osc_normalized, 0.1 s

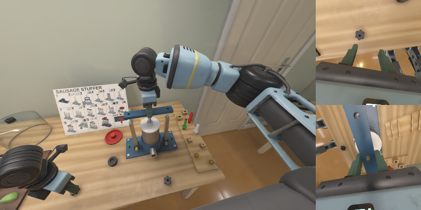R 509 -48 1050, 1 0 -100, 100 0 1, 34. L 347 290 875, -1 0 -100, -39 -92 0, 54. Base. Head -12 40. Camera 178 -18 1362, 75 -16 -64, -21 -98 0

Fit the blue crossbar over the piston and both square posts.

[0.001, 0.000, -0.011, 0.000, 0.000, 0.000, 0.57, 0.000, 0.000, 0.000, 0.000, 0.000, 0.000, 0.01, 0.000, 0.000, 0.000, 0.000, 0.000]
